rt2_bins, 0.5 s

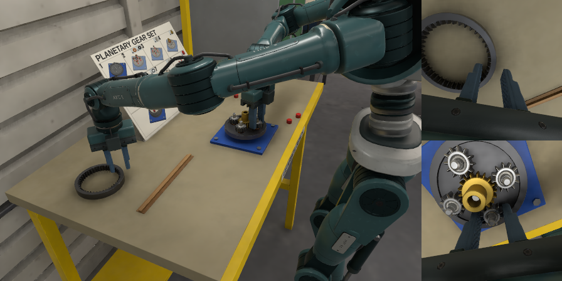R 324 4 58, 1 0 -100, -26 -97 0, 32. L 595 331 43, 0 0 -100, -70 -71 0, 29. Base. Camera 58 828 563, 39 -74 -55, -90 -44 -4

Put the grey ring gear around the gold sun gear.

0 128 128 128 128 128 128 146 129 128 112 128 128 135 188 128 128 128
